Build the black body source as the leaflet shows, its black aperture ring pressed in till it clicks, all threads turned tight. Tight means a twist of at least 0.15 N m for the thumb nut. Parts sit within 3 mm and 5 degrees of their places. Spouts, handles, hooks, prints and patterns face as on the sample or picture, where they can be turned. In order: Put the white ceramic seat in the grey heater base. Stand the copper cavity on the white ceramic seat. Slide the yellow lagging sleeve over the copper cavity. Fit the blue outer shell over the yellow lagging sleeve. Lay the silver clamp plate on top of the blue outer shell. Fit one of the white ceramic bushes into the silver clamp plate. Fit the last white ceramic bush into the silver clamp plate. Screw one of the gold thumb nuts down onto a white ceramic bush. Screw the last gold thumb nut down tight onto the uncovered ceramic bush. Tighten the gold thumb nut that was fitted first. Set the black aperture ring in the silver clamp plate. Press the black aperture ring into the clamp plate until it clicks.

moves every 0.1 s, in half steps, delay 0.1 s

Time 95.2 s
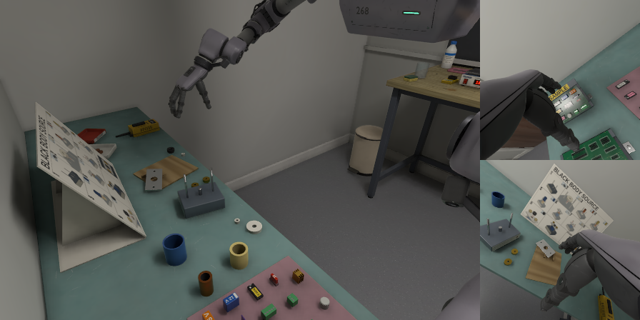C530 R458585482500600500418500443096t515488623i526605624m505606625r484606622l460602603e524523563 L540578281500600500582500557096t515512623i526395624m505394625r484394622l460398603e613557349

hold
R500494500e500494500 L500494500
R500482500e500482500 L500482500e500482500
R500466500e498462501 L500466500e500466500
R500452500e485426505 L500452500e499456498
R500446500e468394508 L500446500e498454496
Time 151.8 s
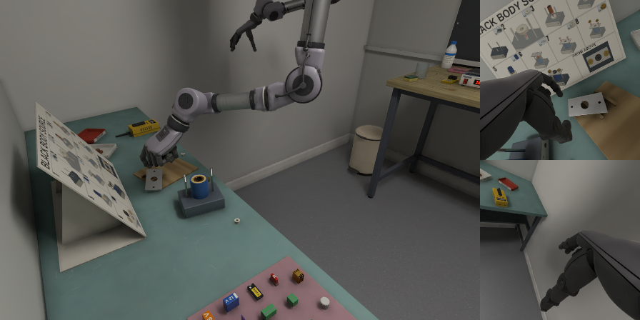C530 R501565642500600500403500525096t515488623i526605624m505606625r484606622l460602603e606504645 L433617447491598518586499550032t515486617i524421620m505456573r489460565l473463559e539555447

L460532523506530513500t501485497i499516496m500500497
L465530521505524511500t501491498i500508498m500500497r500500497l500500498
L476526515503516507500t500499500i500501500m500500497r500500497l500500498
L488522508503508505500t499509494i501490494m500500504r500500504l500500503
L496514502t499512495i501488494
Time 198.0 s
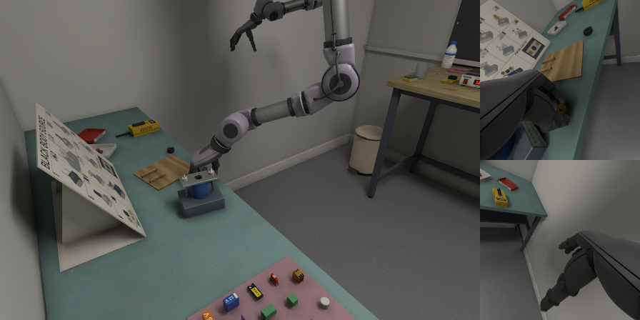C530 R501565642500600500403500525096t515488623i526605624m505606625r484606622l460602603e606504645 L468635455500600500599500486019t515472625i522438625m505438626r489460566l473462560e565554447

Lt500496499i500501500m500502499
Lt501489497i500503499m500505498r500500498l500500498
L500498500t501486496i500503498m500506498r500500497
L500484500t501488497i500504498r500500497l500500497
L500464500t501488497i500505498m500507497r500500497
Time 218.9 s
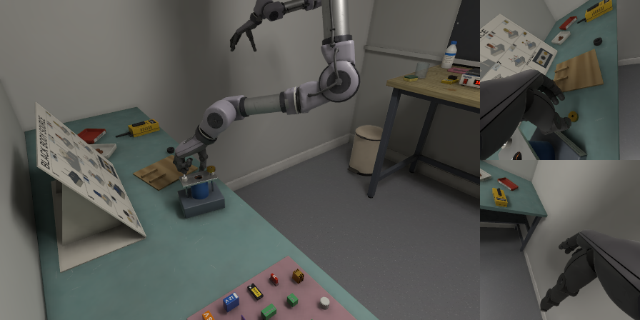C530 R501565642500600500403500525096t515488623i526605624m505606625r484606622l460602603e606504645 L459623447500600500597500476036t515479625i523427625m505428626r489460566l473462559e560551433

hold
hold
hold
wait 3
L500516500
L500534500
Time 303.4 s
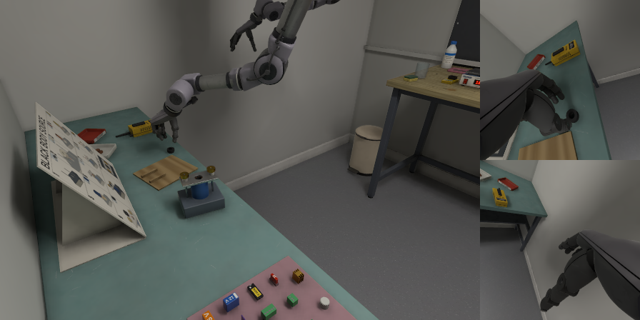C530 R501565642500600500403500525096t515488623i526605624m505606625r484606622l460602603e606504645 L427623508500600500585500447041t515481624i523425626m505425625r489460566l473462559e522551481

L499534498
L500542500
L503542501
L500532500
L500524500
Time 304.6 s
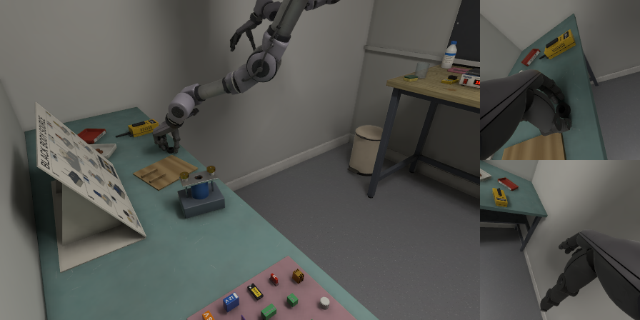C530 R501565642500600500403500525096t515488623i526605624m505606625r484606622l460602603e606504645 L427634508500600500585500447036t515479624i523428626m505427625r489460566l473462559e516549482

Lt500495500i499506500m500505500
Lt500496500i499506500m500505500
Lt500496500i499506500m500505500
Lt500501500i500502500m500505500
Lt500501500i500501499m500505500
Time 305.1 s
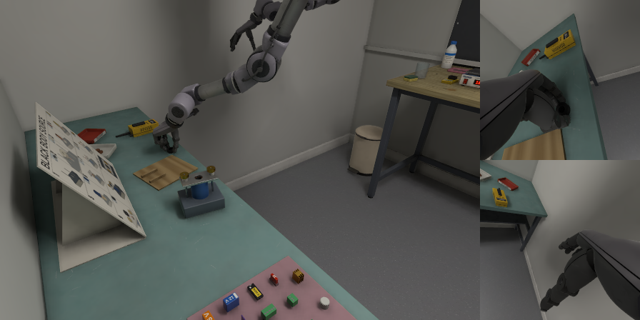C530 R501565642500600500403500525096t515488623i526605624m505606625r484606622l460602603e606504645 L427634508500600500585500447025t515475625i522435626m505435626r489460566l473462559e516549482

Lt500496499i500505499m500501499
Lt501487497i499507498m500502498r500500498l500500499
Lt501484496i499508498m500504498r500500497l500500497
Lr500500497
L500498500t502486497i499508498m500505498r500500497l500500498
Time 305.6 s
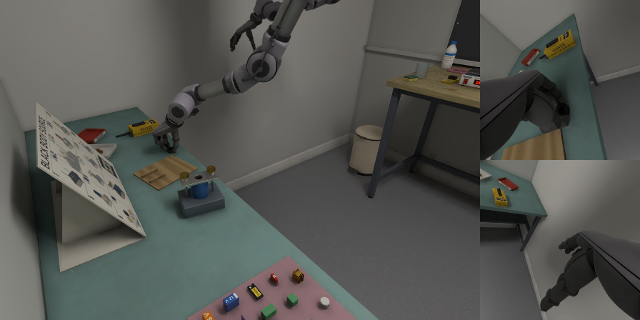C530 R501565642500600500403500525096t515488623i526605624m505606625r484606622l460602603e606504645 L427634508500600500585500447023t514474624i522436626m505435625r489460564l473462557e516549482

L501482497m500506498r500500497l500500498
L506466489500502500500r500500497l500500498
L518464463500510500500
L531468435500516500500t502486496i499509497r500499497l500499498
L541470417500520500500t503484496i499510497m500507498l500499498
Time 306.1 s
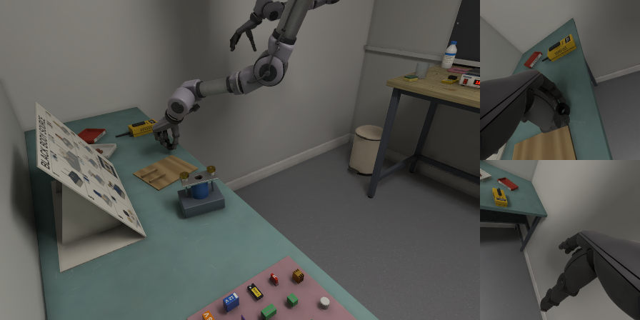C530 R501565642500600500403500525096t515488623i526605624m505606625r484606622l460602603e606504645 L430627500500600500582500442022t514473624i522436626m505435625r489460559l473462554e524552475

L543470413500522500500t503482495i499511497m500507497r500499498l500499498
L543472413500524500500r500499498l500499498
L544472411500524500500m500507497
L544472411502522499500r500499499l500499499
L543474412501522497500
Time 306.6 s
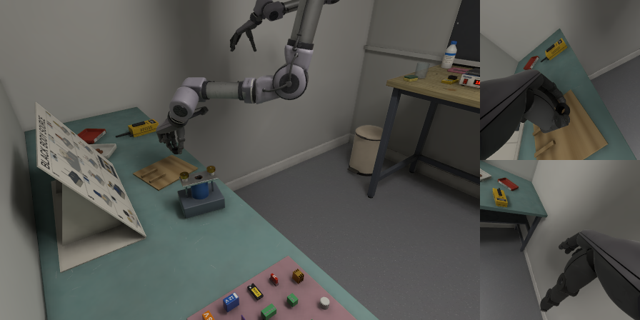C530 R501565642500600500403500525096t515488623i526605624m505606625r484606622l460602603e606504645 L441620479499600500569500428022t515473624i522437626m505436625r488458556l472460551e534555457

L543474412499522498500
L541472412500522500500
L544472409502522499500
L543472412502522499500
L544472411499522498500
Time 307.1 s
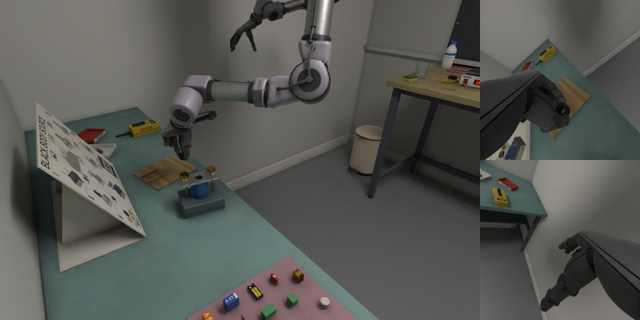C530 R501565642500600500403500525096t515488623i526605624m505606625r484606622l460602603e606504645 L452612456499600500553500415022t515473624i522437626m505436625r488457556l472460551e541549428

L543474412499522498500
L543472412502522499500
L542472414502522499500
L537476423500520500500
L529482440500514500500
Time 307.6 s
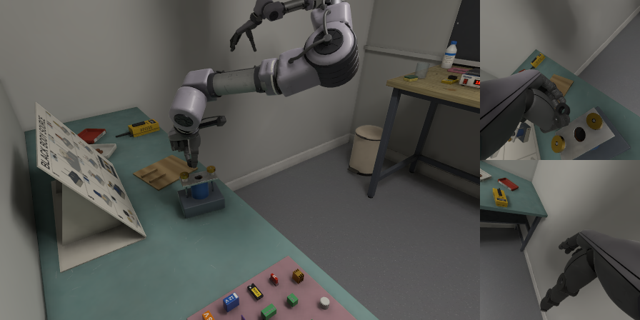C530 R501566642500600500403500525096t515488623i526605624m505606625r484606622l460602603e606504645 L463605432500600500534500406022t515473624i522437626m505436625r488457556l472460551e543528399

L521494459501510497500
L510506478501506497500
L504508494
L503504496
hold
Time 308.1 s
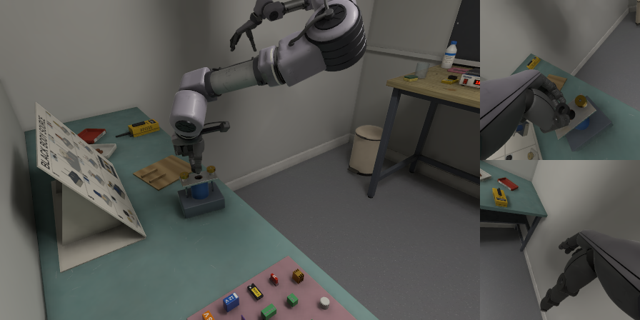C530 R501565642500600500403500525096t515488623i526605624m505606625r484606622l460602603e606504645 L467604425500600500528500404022t515473624i522437626m505436625r488457556l472460551e541518391

hold
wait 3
L503512501
L505522502
L505524502
L500518500
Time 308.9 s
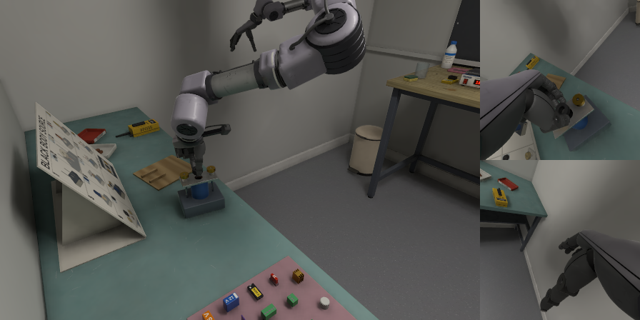C530 R501565642500600500403500525096t515488623i526605624m505606625r484606622l460602603e606504645 L468607425500600500528500404022t515473624i522437626m505436625r488457556l472460551e542522393

L500514500
L500510500
Lt502482495i499511496m500505498
hold
hold
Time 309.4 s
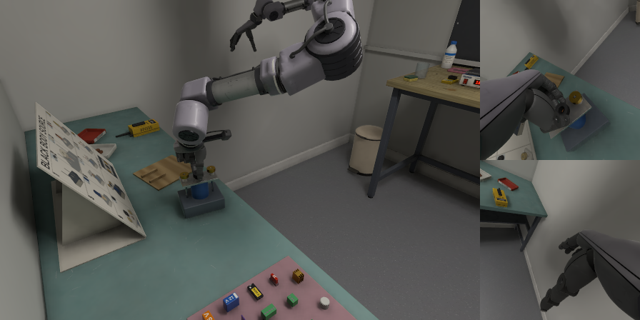C530 R501565642500600500403500525096t515488623i526605624m505606625r484606622l460602603e606504645 L468609425500600500528500404022t515474624i522437626m505436624r488457556l472460551e542523395

hold
L499502498
L501502497
L504502498
L504502500
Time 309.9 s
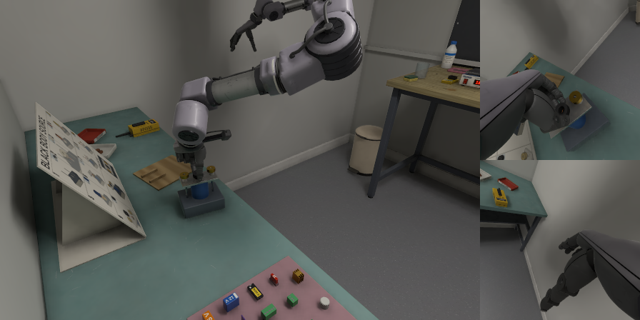C530 R501565642500600500403500525096t515488623i526605624m505606625r484606622l460602603e606504645 L468609424500600500528500404022t514474624i522437625m505436624r488457556l472460551e542523395

L504502503
L499502503
hold
L498504501
L502504499
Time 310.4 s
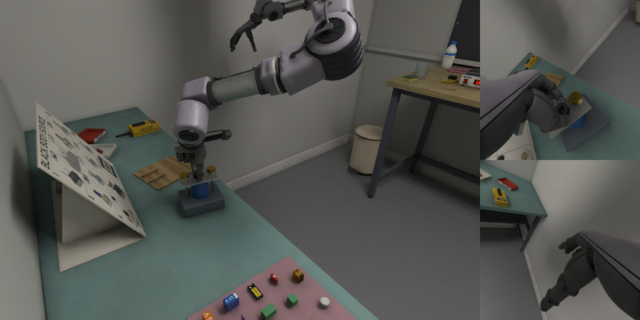C530 R501565642500600500403500525096t515488623i526605624m505606625r484606622l460602603e606504645 L468609425500600500528500404022t514474624i522437625m505436624r488457556l472460551e542524395

hold
L502504499
hold
hold
L500502496
L501502493
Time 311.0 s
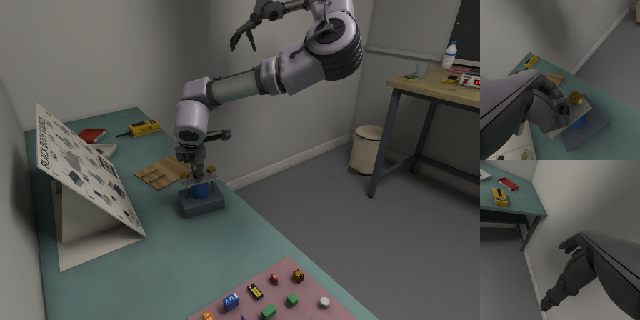C530 R501565642500600500403500525096t515488623i526605624m505606625r484606622l460602603e606504645 L468610425500600500528500404022t514474624i522437625m505436624r488457556l472460551e542523395

L503502496
L505502502
L502500504
L498500505
L497500504
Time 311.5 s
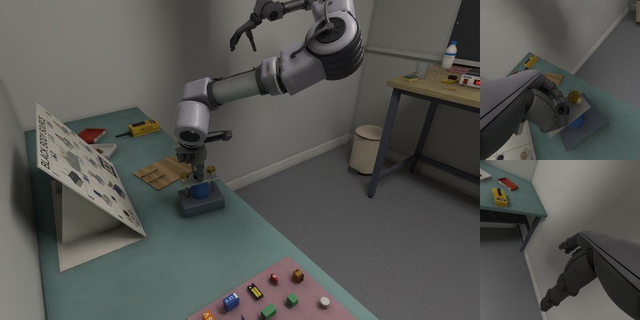C530 R501565642500600500403500525096t515488623i526605624m505606625r484606622l460602603e606504645 L468610424500600500528500404022t514473624i522437625m505435625r488457556l472460551e543523395

L496500500
L497500499
L502500499
hold
hold
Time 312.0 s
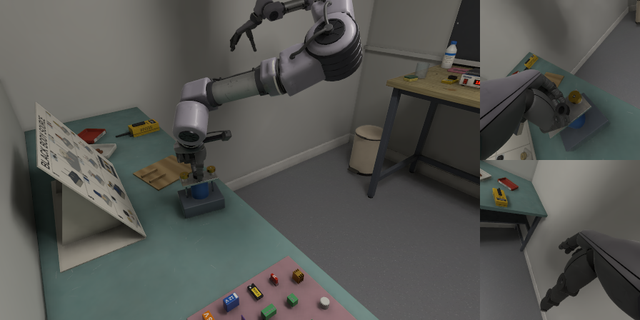C530 R501565642500600500403500525096t515488623i526605624m505606625r484606622l460602603e606504645 L468610424500600500528500404022t514473624i522437625m505436625r488457556l472460551e542524395

Lt504485496i499510497m500504499
Lt503487497i499509498m500503500
Lt503487497
L500502500
L500504500
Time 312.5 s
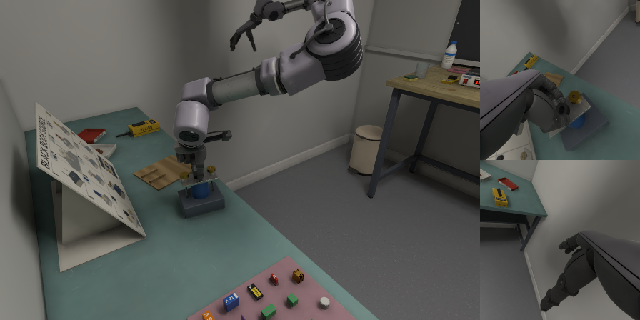C530 R501565642500600500403500525096t515488623i526605624m505606625r484606622l460602603e606504645 L468610424500600500528500404023t515473624i522436626m505435626r488457556l472460551e543524395

hold
Lt502486497i499510497m500504499
Lt502484496i499511496m500505498
Lt502483495
Lt502486496i499509497
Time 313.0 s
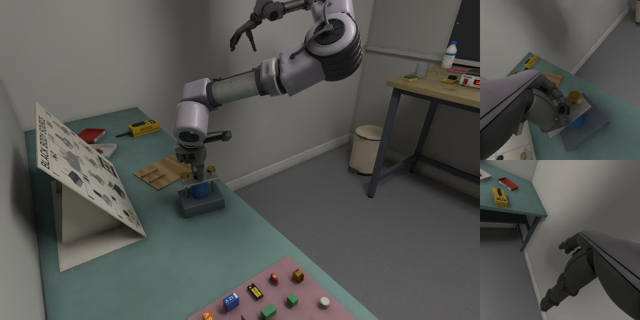C530 R501565642500600500403500525096t515488623i526605624m505606625r484606622l460602603e606504645 L468610424500600500528500404022t515474624i522437626m505436625r488457556l472460551e542524395

Lt501495499i500503500m500501500
Lt500501500i500499500m500499500
hold
Lt500501500i500499500m500499500
Li500499500m500499500
Lt500503500i500496500m500497500
Lt500505500i501491500m500494500r500501503l500501502
Li501490500r500502506l501502505
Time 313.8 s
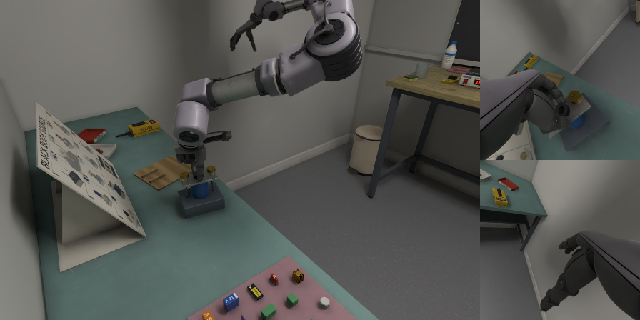C530 R501565642500600500403500525096t515488623i526605624m505606625r484606622l460602603e606504645 L468610424500600500528500404029t515477624i522434625m505433625r488458556l472460551e542524395

Lt500501500i501491500m500496500r500502506l501502506
Lt500498500m500497500r500501506
Li500499500l500500503
Li500503500r500500503l500500502
Li500504500
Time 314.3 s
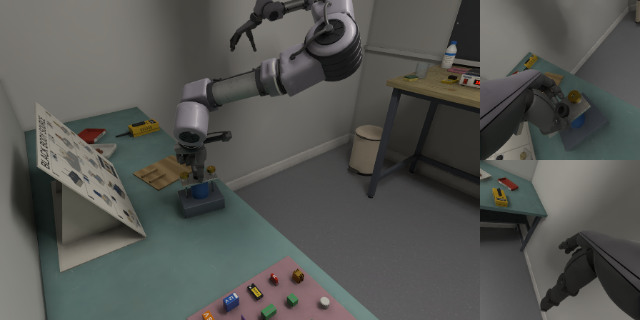C530 R501565642500600500403500525096t515488623i526605624m505606625r484606622l460602603e606504645 L468610424500600500528500404037t515478624i523425625m505428625r489460565l473462558e543524395

hold
L500498500t500503500i500499500m500496501
L497490499
L496482500t500502500
L497482499m500501500
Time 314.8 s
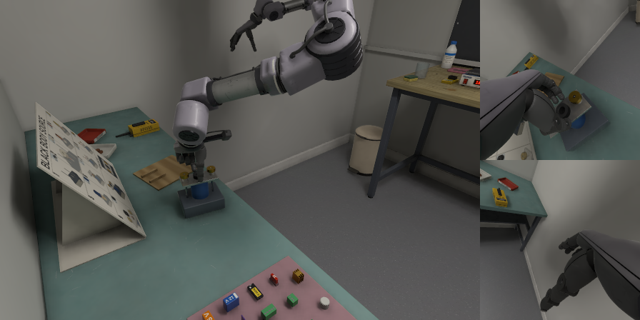C530 R501565642500600500403500525096t515488623i526605624m505606625r484606622l460602603e606504645 L467608424500600500528500404040t515481625i523426625m505424626r489460566l473462559e542522394

L502488499
L502494499
L500496500
hold
hold
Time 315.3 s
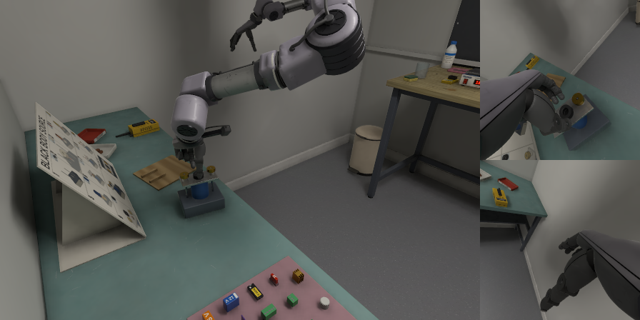C530 R501565642500600500403500525096t515488623i526605624m505606625r484606622l460602603e606504645 L467606424500600500528500404040t515481624i523426625m505426626r489460566l473462559e542520392

Lt500498500i500502500m500503500
Lt500495500i500505500m500506500
Lt500495500m500506500
Lt500495500i500505500m500506500
Lt500496500i500505500m500506500
Lt500496500i500505500m500506500
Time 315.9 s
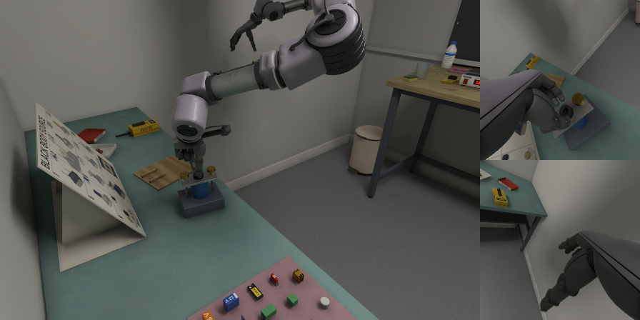C530 R501565642500600500403500525096t515488623i526605624m505606625r484606622l460602603e606504645 L467606424500600500528500404027t515475625i522432625m505433626r489460566l473462559e542520393

Lt500495500i500505500m500506500
Lt500495500i500505500m500506500
Lt500495500i500505500m500506499
Lt500495500i499505500
Lt500495500i500505500
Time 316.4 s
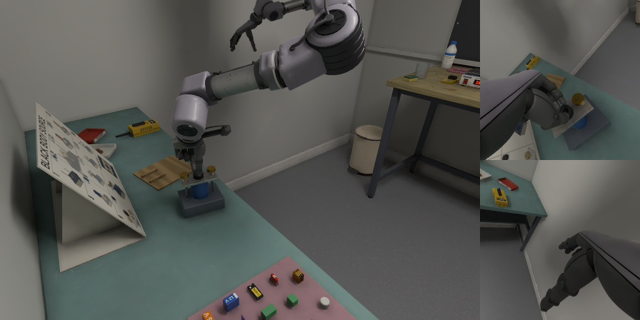C530 R501565642500600500403500525096t515488623i526605624m505606625r484606622l460602603e606504645 L467606424500600500528500404011t515468625i522440625m505443625r489460566l473462559e542520393

Lt500499500i500501500
Lt501492497i500504498m500504498r500500499
Lt500498500i500501500m500500501r500500501
Lt500496499i500502500m500501500r500500501
L500504500t501490496i500505498m500504498r500500498l500500498
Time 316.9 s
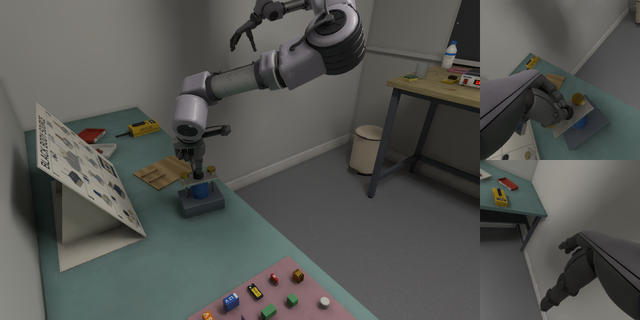C530 R501565642500600500403500525096t515488623i526605624m505606625r484606622l460602603e606504645 L467606424500600500528500404001t515461624i521444625m505445625r489460566l473462559e542520393

L500506500t500501500i500500501m500499500r500500499l500500501
L500506500t499504502i500498501r500500501l500500501
hold
L501502497r500500501
Lt500503501
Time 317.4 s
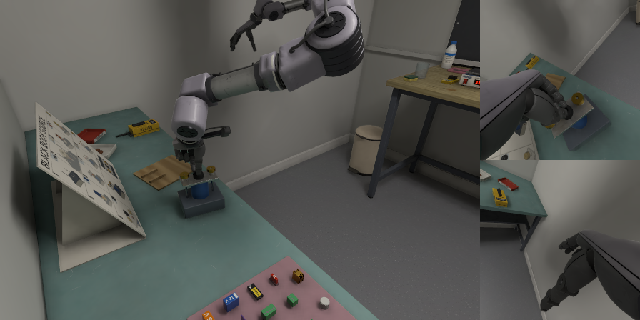C530 R501565642500600500403500525096t515488623i526605624m505606625r484606622l460602603e606504645 L467607424500600500528500404000t515460624i521445625m505444625r489460566l473462559e542521393

Li500498500
L502506499
L502508499t499504501
L504512498t499505501
L504514498
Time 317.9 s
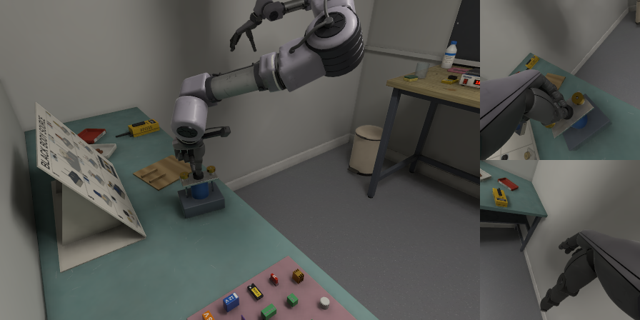C530 R501565642500600500403500525096t515488623i526605624m505606625r484606622l460602603e606504645 L467607424500600500528500404001t516460624i521444625m505445625r489460566l473462559e542521393

Lt499505501i500498501
Lt499505501m500499501
Lt498506501
hold
L505514496t498506502m500498501
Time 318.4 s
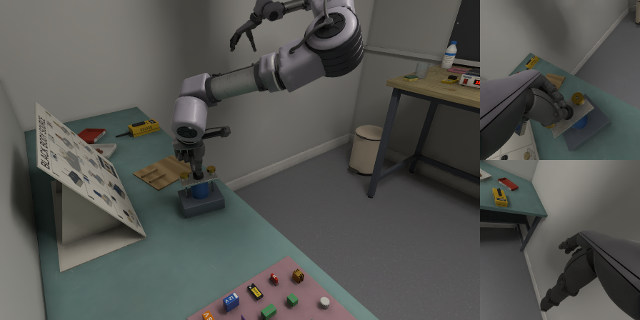C530 R501566642500600500403500525096t515488623i526605624m505606625r484606622l460602603e606504645 L467607424500600500528500404001t516461624i521445625m505445625r489460566l473462559e542522393

L506516495t499500500i500499500m500501500r500500499
L506520495t500494498i500502499m500503499r500500497l500500498
L506522495t501490496i500506498m500506497
L508524494r500500497l500500497
Lt501492498r500500497
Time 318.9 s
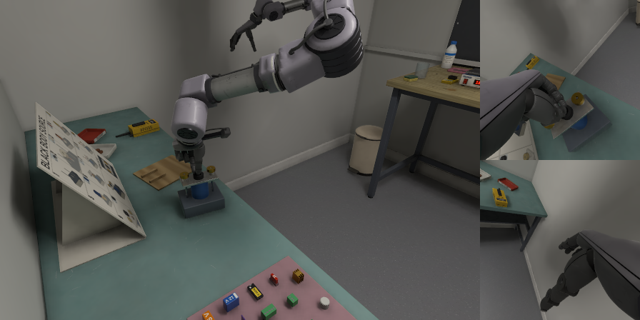C530 R501565642500600500403500525096t515488623i526605624m505606625r484606622l460602603e606504645 L467608425500600502528501404000t516456622i521446624m505449623r489460563l473462557e542522394

Lt501492497i500505499r500500497l500500498
Lm500503499r500500497l500500498
Lt499507502i500498501m500495502r500500505l500500504
Li500497502
L511526486t500506502m500496502
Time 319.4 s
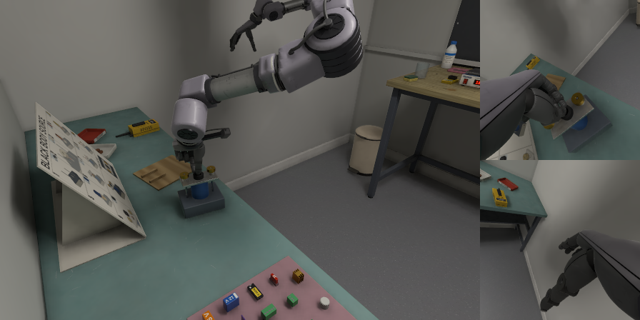C530 R501565642500600500403500525096t515488623i526605624m505606625r484606622l460602603e606504645 L467608425500600502528502404000t515458623i521446624m505447624r489460563l473462558e542522394

L513530485l500500501
L514534482i500497502
L516536482t500504501i500497502m500497501
Lt500505502i500496502m500497502
hold
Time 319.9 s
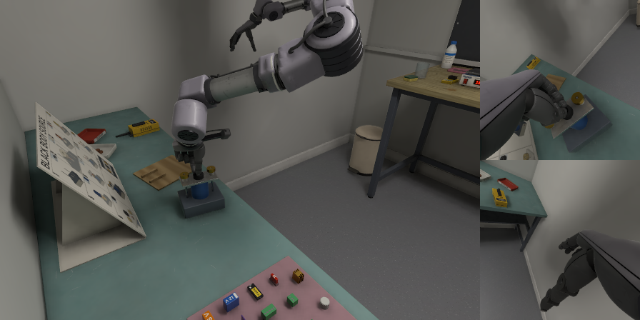C530 R501565642500600500403500525096t515488623i526605624m505606625r484606622l460602603e606504645 L467608424500600503528503404000t515459623i521445625m505445625r489460566l473462560e542521393

Lt500506502
L516538486t500507502
L514536487t500508502
L508524494t500509502
L504510500t500510502i500496502
L503502501m500497502
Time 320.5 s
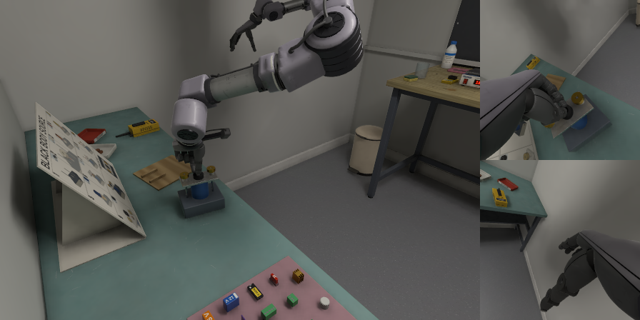C530 R501566642500600500403500525096t515488623i526605624m505606625r484606622l460602603e606504645 L467607424500600502528501404000t515460624i521445625m505445625r489460566l473462560e542521393

L502496499t500510503
L502496499
Lt500497500i500500499m500500499
Lt500494498i500503499m500502499
Lt500494498i500503499m500502499
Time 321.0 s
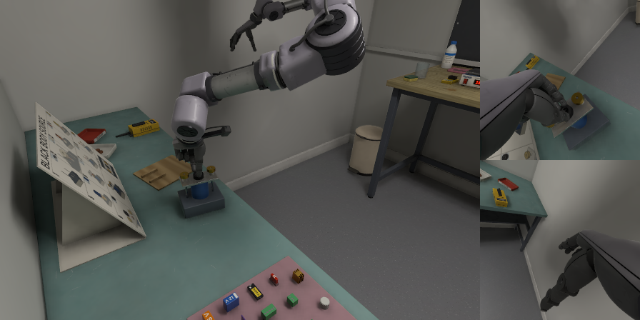C530 R501565642500600500403500525096t515488623i526605624m505606625r484606622l460602603e606504645 L467607424500600500528500404010t515467626i521442626m505443626r489460566l473462560e542520392

Li500501500m500501500
Lt500503500i500497500m500496500
Lt500507500i501493500m500493500
Lt500510500i501490500m500490500
Lt500511500i501489500m500489500
Lt500509500i501491500m500491500
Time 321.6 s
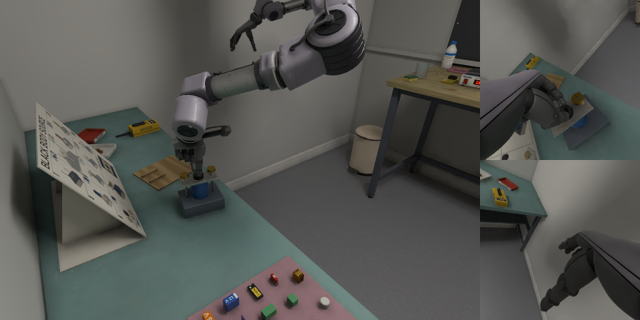C530 R501565642500600500403500525096t515488623i526605624m505606625r484606622l460602603e606504645 L467607424500600500528500404021t515471624i522435626m505435626r489460566l473462560e542520393

hold
hold
hold
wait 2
L499502503
L497506504
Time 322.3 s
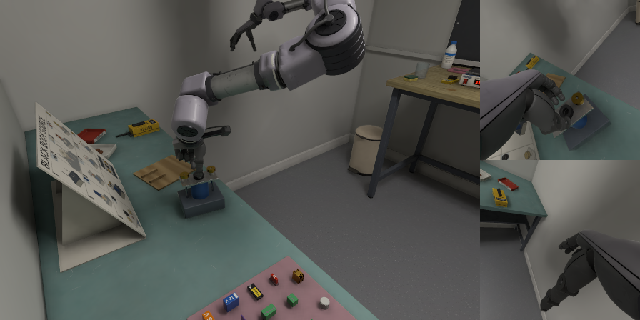C530 R501565642500600500403500525096t515488623i526605624m505606625r484606622l460602603e606504645 L467607424500600500528500404035t515478624i523428626m505428626r489460566l473462560e542521393

L498512501
L499516498
L500516500
L499510503
L500506500
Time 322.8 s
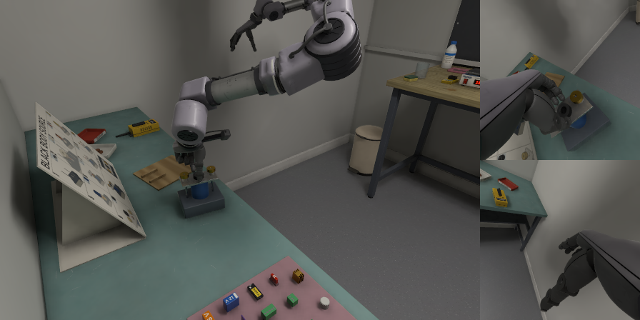C530 R501565642500600500403500525096t515488623i526605624m505606625r484606622l460602603e606504645 L467610424500600500528500404035t515478624i523428626m505428626r489460566l473462560e542524395

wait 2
Lt500498500i500503500m500502500
Lt500495500i499507500m500506500
Lm500501500
Lt500498499i500503499m500502499
Lt500493498i500505498m500503498r500500499l500500499
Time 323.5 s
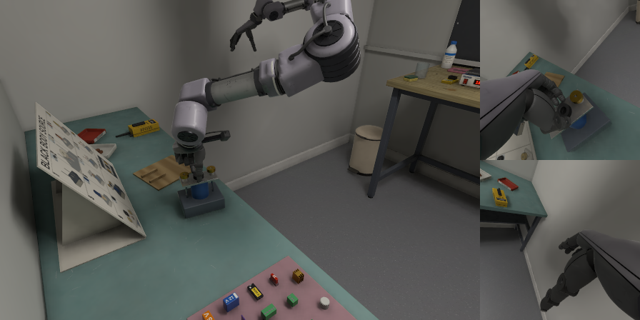C530 R501565642500600500403500525096t515488623i526605624m505606625r484606622l460602603e606504645 L467610425500600500528500404033t515477624i523430626m505429626r489460566l473462560e542524396

Lt500490498i500506498m500505498r500500497l500500497
hold
L502498499r500500497l500500497
Lr500500497l500500498
L500496500
Lt501492498i500503499m500502500r500500497l500500498
